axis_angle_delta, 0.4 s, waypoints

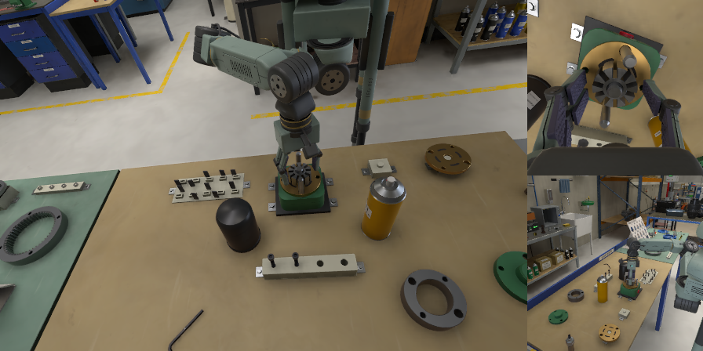R 598 -41 104, 0 0 -100, -50 86 0, 72. Base. Camera 1030 45 600, -61 -26 -75, -22 96 -15

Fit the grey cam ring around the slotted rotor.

position: 0.6 0.8 5.5; rotation: -0.92 -0.38 0.00 0.2
base: 0.0 0.0 0.0
